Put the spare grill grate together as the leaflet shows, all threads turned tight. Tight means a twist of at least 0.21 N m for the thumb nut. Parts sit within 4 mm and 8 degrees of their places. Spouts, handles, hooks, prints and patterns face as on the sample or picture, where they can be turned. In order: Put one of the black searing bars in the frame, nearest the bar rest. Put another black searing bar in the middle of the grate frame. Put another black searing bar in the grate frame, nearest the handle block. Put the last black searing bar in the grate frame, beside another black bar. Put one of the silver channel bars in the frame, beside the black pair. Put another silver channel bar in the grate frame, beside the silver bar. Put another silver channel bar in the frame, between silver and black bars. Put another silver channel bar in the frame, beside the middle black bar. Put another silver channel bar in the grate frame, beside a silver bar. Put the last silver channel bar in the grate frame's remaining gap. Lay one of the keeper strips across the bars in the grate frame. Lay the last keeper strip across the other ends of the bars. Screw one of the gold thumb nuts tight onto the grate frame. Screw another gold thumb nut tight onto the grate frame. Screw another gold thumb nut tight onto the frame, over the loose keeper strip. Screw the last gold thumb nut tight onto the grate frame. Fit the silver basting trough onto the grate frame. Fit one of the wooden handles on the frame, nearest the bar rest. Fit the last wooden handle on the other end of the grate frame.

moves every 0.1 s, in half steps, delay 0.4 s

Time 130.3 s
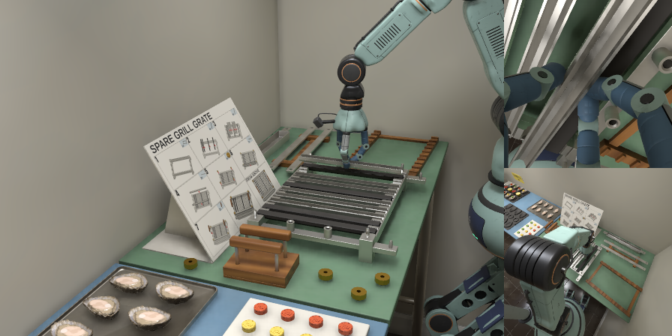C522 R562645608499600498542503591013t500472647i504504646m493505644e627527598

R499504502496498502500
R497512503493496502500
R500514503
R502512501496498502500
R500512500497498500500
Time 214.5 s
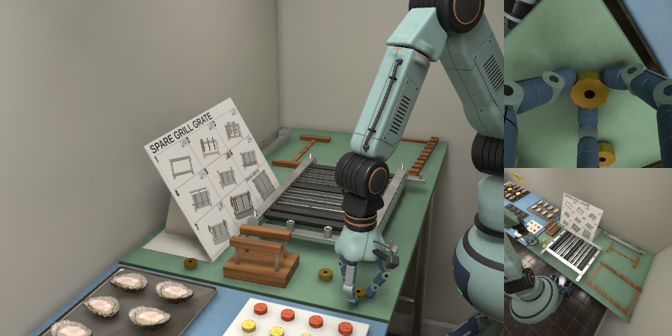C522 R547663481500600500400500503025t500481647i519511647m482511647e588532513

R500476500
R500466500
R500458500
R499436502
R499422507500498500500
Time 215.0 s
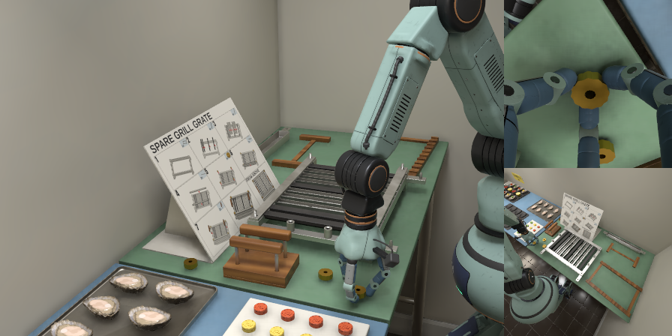C522 R547660481500600500400500503025t500481647i519511646m483511647e590530514

R502426530500494500500
R504444555500486500500
R505468576500476500500
R506486590501468498500
R506496600501466498500
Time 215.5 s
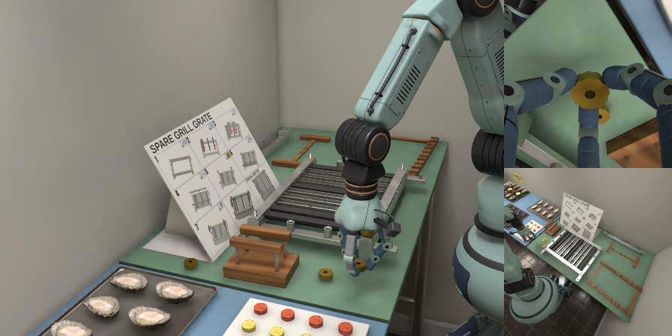C522 R547643484500600500400500501025t500481647i519511646m483511647e601524521

R506500606500468500500
R507500609500468500500
R508500607503466500500
R511500607503466500500
R516500606502466501500
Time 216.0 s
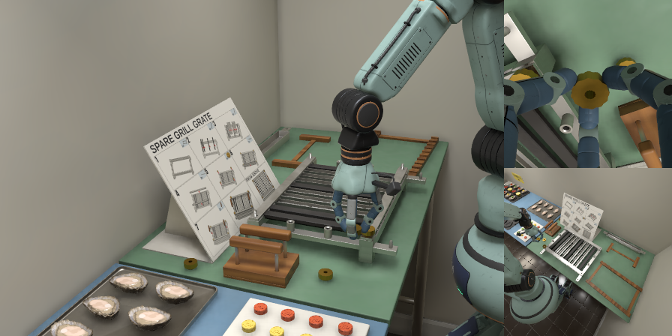C522 R548639509500600499404500474025t500481647i519511646m483511647e611520530

R522500606502466501500i488495494m510491494
R528500605503464500500
R534500603501464498500
R541500601501464498500
R548500599503464500500i490494496m512493495
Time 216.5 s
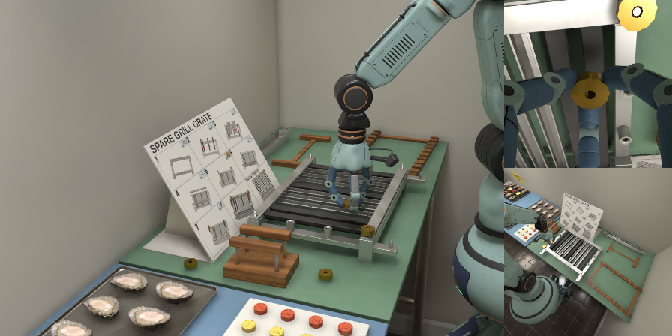C522 R552639538499600499417499445024t500481647i519511646m483510647e617519532

R556502595503464500500
R560502591503466500500
R564500586503466500500
R571500584501466498500
R575500582501466498500
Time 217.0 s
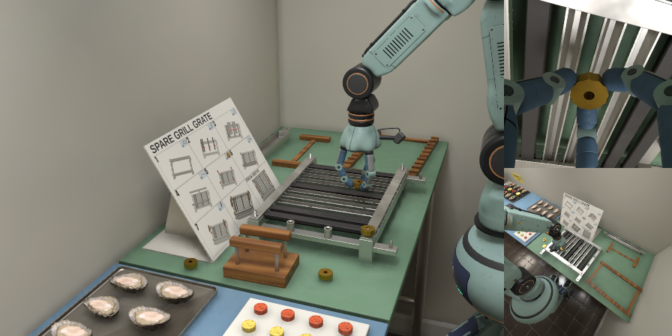C522 R564639565500600499440499420025t500481647i518511646m482510647e619519532

R576500580501466498500
R576502580501466498500
R570502575501466498500
R564502568503466500500
R551504555503474500500
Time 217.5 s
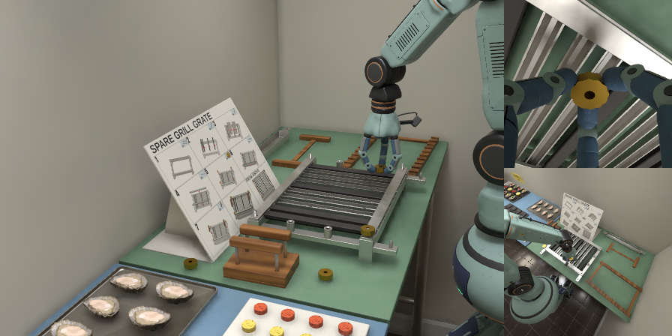C522 R582638588499600499468499405025t500481647i518511646m482510647e618519534

R540506543501482498500i490493495m512493494
R527510530501490498500
R519514521
R510510510
R505502504501500498500
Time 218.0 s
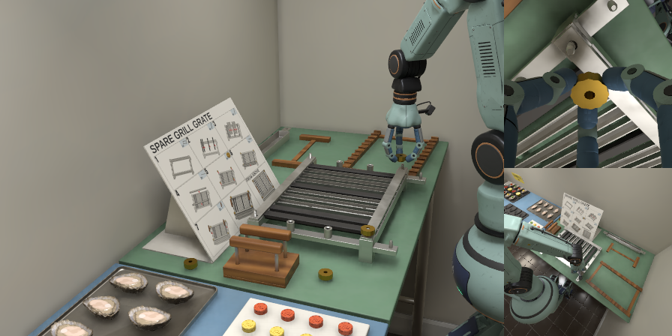C522 R598639604499600499494499400025t500481647i519511646m482510647e616520542

hold
hold
R499500502
R495502503
R493502505
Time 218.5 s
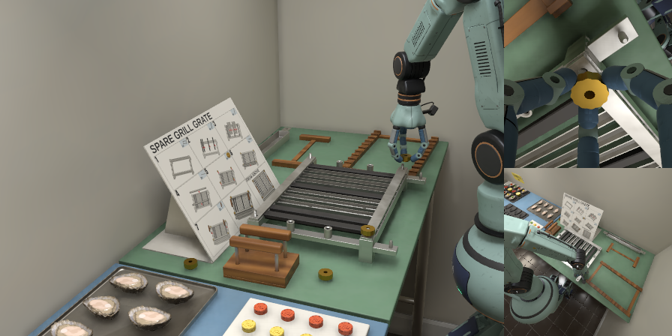C522 R600641607500600500496500400025t500481647i519510646m483510647e615521544

R492502506
R493504505
R497508503i489495495
R500508500
R500508500
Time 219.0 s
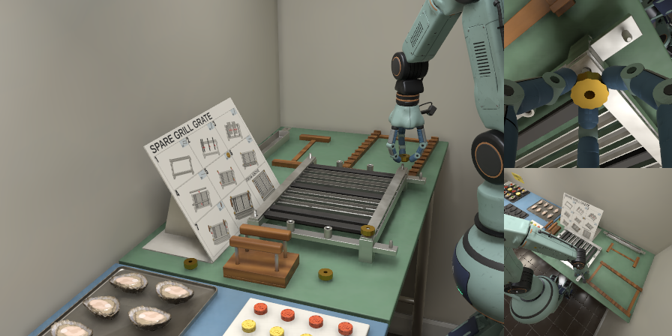C522 R599641608500600500496500400025t500481647i519510646m483510647e615521546

R500510500
R500510500
R500510500
R500510500
R501510498
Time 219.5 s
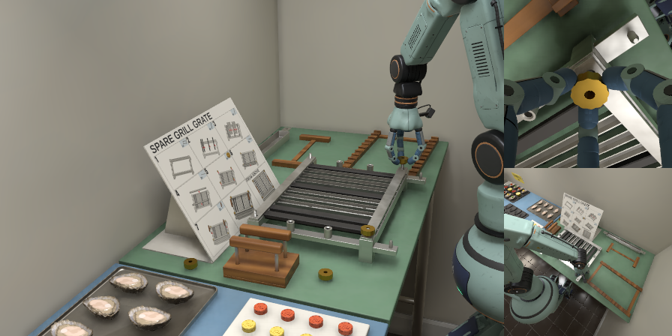C522 R599644609500600500496500400025t500481647i519511646m483510647e614522548

R501508498
R500506500
hold
R500500500
hold
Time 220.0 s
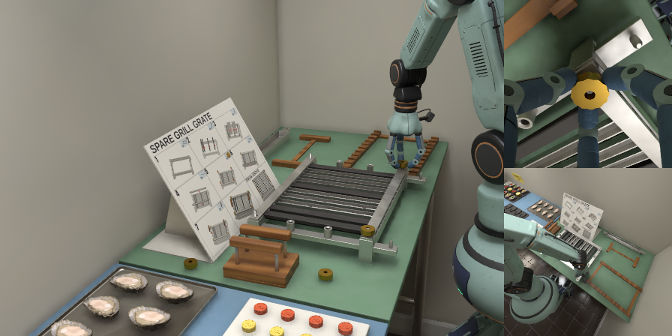C522 R599646609500600500496500400024t500481647i519511646m483510647e613522549

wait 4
R500500500500546500500
R500500500500592500500t500512494i484492492m516489491
R500502500500608500500t500514494i482491491m517488490
R500502500498610499500
R500500500498610499500
R498500499500612500500
R498500499501612498500m516488491
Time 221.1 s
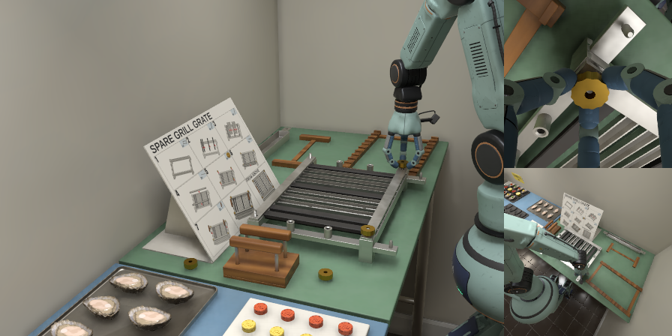C522 R599646609500600500454500411024t500481646i519510646m483511646e613522549

R497500500500612500500t500514493i482493491
R497502500500610500500
R499502502500610500500
R499500502500612500500
R499500502500612500500
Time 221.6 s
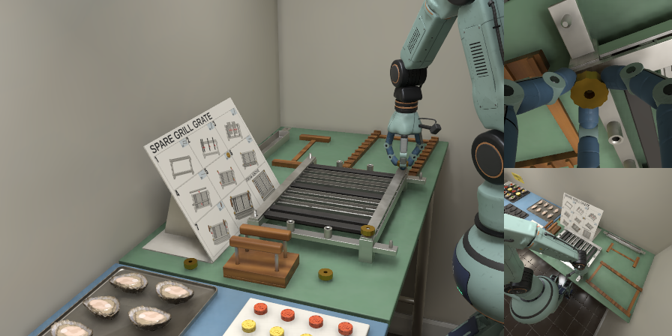C522 R599646608500600500400500495024t500481647i519509646m484510646e613522549

R499500502500612500500
R497500503500610500500
R497500503501610498500
R497500503501612498500
R497500503502612501500
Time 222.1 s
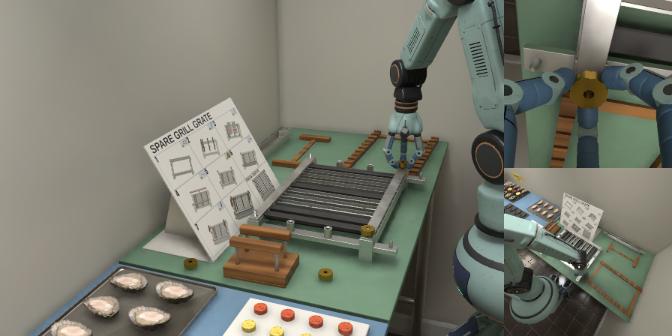C522 R599646608500600500446500584024t500480647i519509646m483509646e613522549

R497500503502610501500
R497500503501610498500
R499500504501612498500
R500500503502610501500
R500500503502610501500
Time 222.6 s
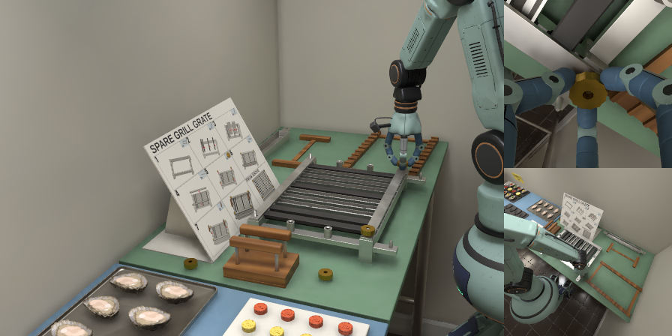C522 R599646608500600500544500590024t500480647i518510645m483509646e613522549

R500500503501610498500
R500500503501610498500
R500500503501610498500
R500500503500610500500
R500502503500610500500
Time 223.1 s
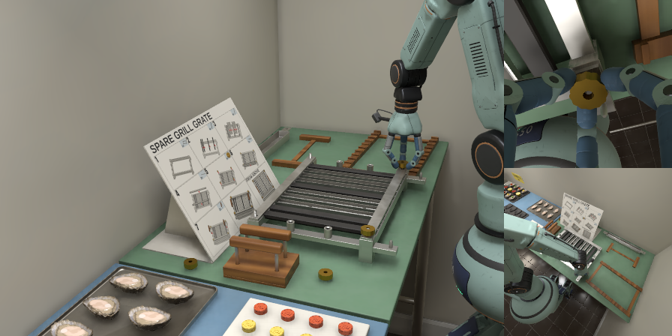C522 R599646608500600500600500507024t500481646i518510645m482509647e613522549

R500500503501604498500
R499500502501566498500i484491492m517488490
R500500500500522500500
R502500501500504500500
hold
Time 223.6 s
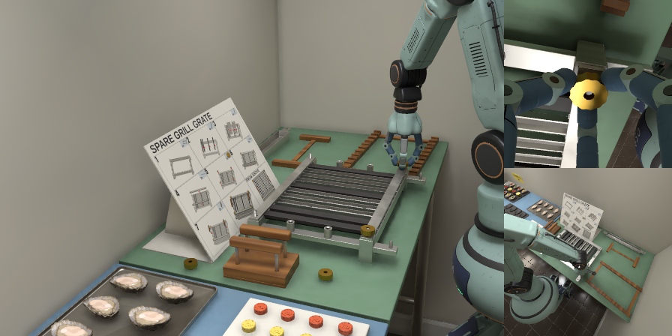C522 R599647608500600500557500418024t500481646i517511646m482509647e613522550

Rt500511496i487493494m513491493
Rt500504499i496498498m505497498
R500502500500492500500t500499500i501500500m499500500
R500502500500452500500t500497500i503501500m498501500
R500502500500412500500t500495500i503502500m496502500
R500500500500392500500
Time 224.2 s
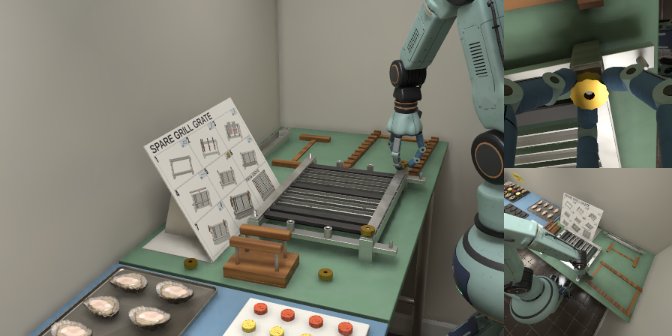C522 R599647608500600500540500408024t500481646i518510646m482510647e613522550

R500500500500388500500i501500500
R500500500500390500500t500499500i501500500
R500500500499390502500t500499500
R500500500499388502500m500501500
R500500500500390500500t500499500
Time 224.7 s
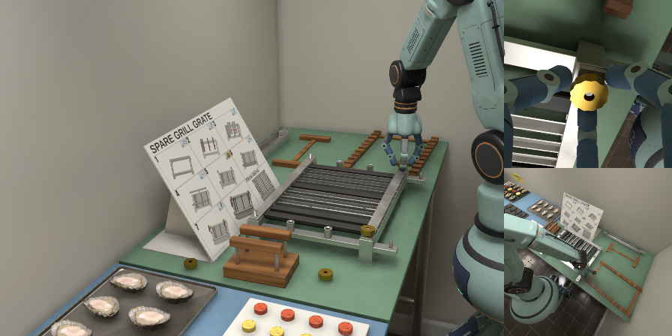C522 R599647609500600500588500452034t500476647i522513646m478512647e613522550

R500500500500388500500
R500500500499388502500
R500500500499388502500
R500500500500388500500
R500500500500388500500
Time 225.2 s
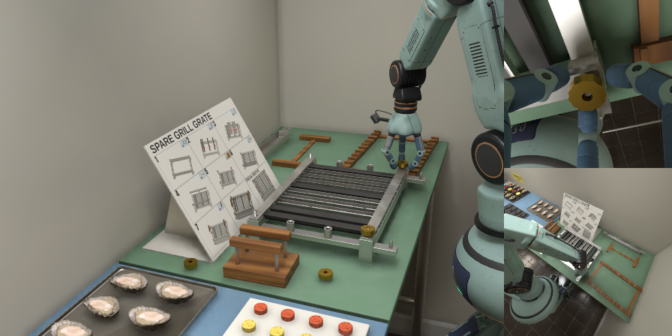C522 R599647608500600500586500551035t500474647i522512646m478513647e613522550

R500500500500390500500
R502500501499388502500
R500500500499388502500
R500500500500390500500
R500500500500388500500
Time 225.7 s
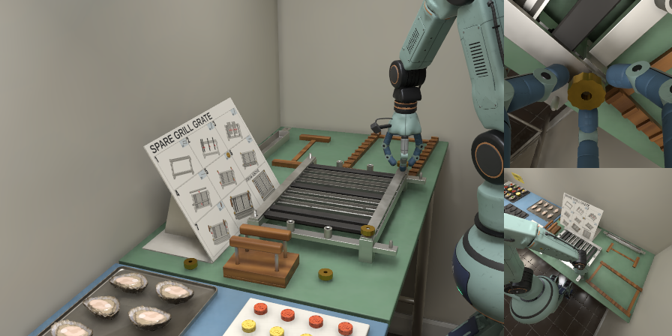C522 R599647608500600500488500599036t500474647i522512646m478513647e613522550

R500500500500390500500
R500500500500390500500
R500500500500390500500
R500500500500388500500
R500500500500390500500
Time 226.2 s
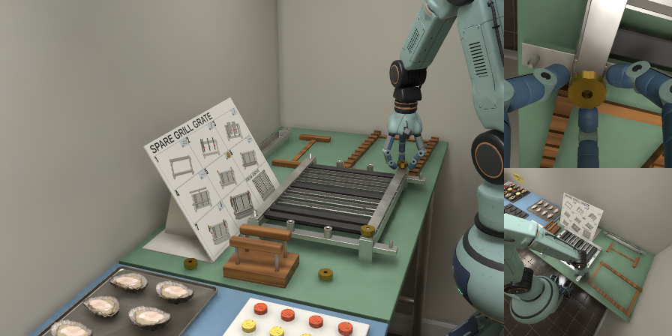C522 R599647609500600500412500548036t500474647i522512646m478513647e613522550

R500500500500390500500
R500500500500390500500
R500500500499390502500
R500500500499388502500
R500500500500396500500
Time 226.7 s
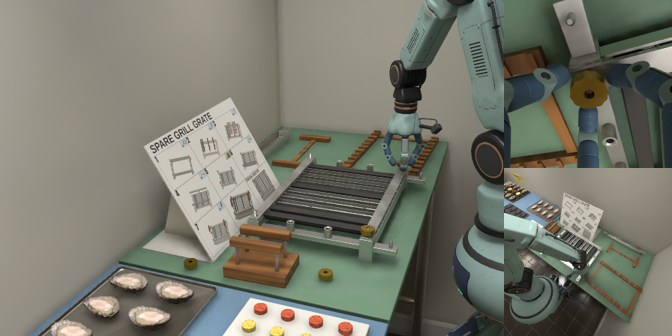C522 R599647609500600500414500448036t500474647i522512646m478513647e613522550

R500500500500434500500
R500500500500476500500
hold
hold
R501498498t500505500i496498501m505497500
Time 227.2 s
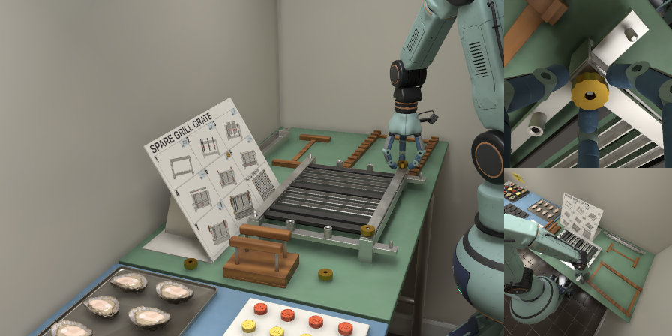C522 R599647609500600500495500400036t500474647i522512646m478513647e613522550

R500496497
R500498497500502500500t500505500i496498500m505497500
Rt500505500i494497500m506497500
R500500500500502500500t500504499i495498498m505497498
R500500500500510500500t500509496i489494495m511493494
R500500500500548500500t500514493i483490490m518490489
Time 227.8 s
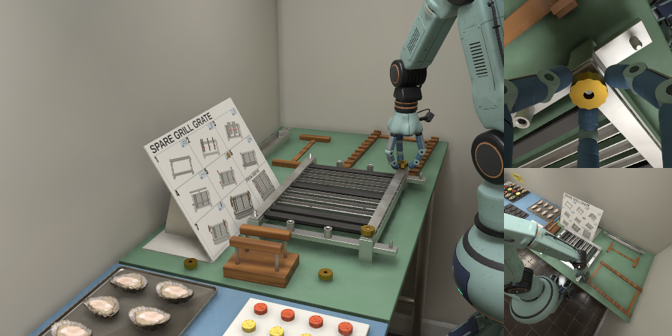C522 R599646608500600500499500400028t500478647i520511647m481511647e613522549

R500500500500588500500t500515493i482490490m519489489
R500500500501606498500t500514493m517489490
R501498498501610498500i481492490m516488490
R501498498500612500500
R500498500500610500500
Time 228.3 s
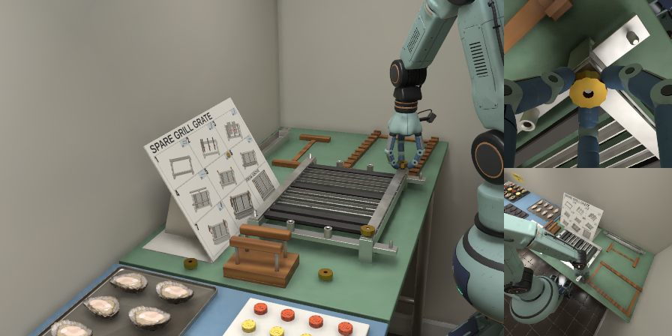C522 R599646608500600500473500404024t500480647i519509647m484511647e613522549

R500498500500610500500
R500498500500612500500
R500498500500612500500
R500498500500612500500
R500498500500612500500
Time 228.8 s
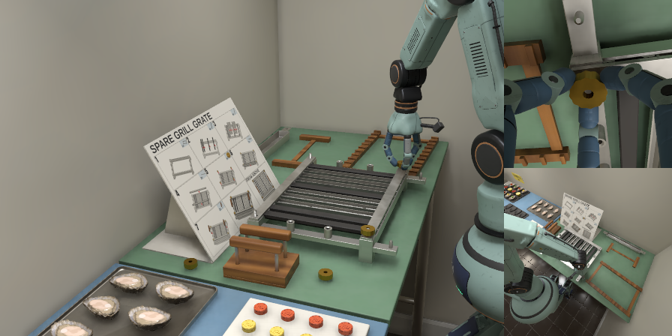C522 R599646608500600500404500473024t500480646i518509646m483510647e613522549

R500498500500610500500
R500498500500610500500
R498498499500612500500
R498498499500612500500
R500498500500612500500
